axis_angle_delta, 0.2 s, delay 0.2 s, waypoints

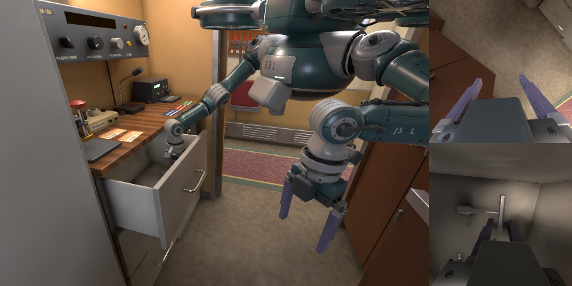R 390 -212 585, 0 0 -100, -71 71 0, 30. L 305 299 764, 0 0 -100, 0 -100 0, 80. Camera 598 451 1090, -45 -78 -44, -87 49 2

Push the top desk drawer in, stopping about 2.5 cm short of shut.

right position: 0.0 0.0 3.0; rotation: 0.15 -0.99 -0.02 0.1
left position: 0.0 0.0 0.0
